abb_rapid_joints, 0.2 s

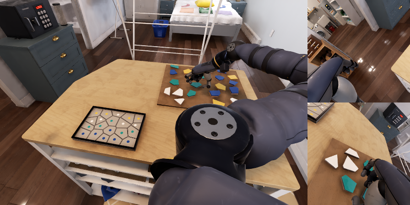R joints 82 136 -94 97 124 -54 -53, 176 -662 64, 0 0 -100, 100 3 0, 31, tips 16 15 107, 16 79 108, 6 43 74, -10 40 66, -21 39 60. L joints 94 12 -69 82 56 -97 63, 610 -9 232, 1 0 -100, -100 0 -1, 96, tips 15 12 123, 21 -106 124, 4 -106 125, -13 -107 122, -28 -104 102. Torso joints 635. Base. Head -61 44. Camera 90 -73 496, 35 -63 -70, -88 -48 0
T_ROB_R: MoveAbsJ [81.7,136.0,-93.8,97.0,124.2,-54.0,-53.3], vmax, fine, tool0;
T_ROB_R: g_MoveTo 30.6;
T_ROB_R: Set_thumb [15.9,15.4,107.1];
T_ROB_R: Set_index [16.0,78.9,107.8];
T_ROB_R: Set_middle [6.0,43.2,74.2];
T_ROB_R: Set_ring [-10.0,40.1,66.1];
T_ROB_R: Set_little [-21.4,38.8,59.8];
T_ROB_L: MoveAbsJ [94.0,11.6,-69.4,82.4,55.7,-97.1,62.8], vmax, fine, tool0;
T_ROB_L: g_MoveTo 96.0;
T_ROB_L: Set_thumb [15.1,12.0,123.1];
T_ROB_L: Set_index [21.1,-105.7,124.2];
T_ROB_L: Set_middle [4.0,-106.2,125.3];
T_ROB_L: Set_ring [-12.5,-106.9,121.5];
T_ROB_L: Set_little [-28.1,-104.4,102.2];
Set_torso [635.1];
Set_base [0.0,0.0,0.0];
Set_head [-61.1,44.2];

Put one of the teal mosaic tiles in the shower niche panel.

T_ROB_R: MoveAbsJ [81.9,134.6,-93.5,95.0,124.4,-54.6,-53.7], vmax, fine, tool0;
T_ROB_R: g_MoveTo 30.5;
T_ROB_R: Set_thumb [15.8,15.2,107.0];
T_ROB_R: Set_index [15.7,78.6,107.7];
T_ROB_R: Set_middle [6.0,43.2,74.3];
T_ROB_R: Set_ring [-10.0,39.9,66.5];
T_ROB_R: Set_little [-21.1,38.9,60.0];
T_ROB_L: MoveAbsJ [94.0,11.6,-69.4,82.5,55.7,-97.1,62.8], vmax, fine, tool0;
Set_head [-61.0,44.2];
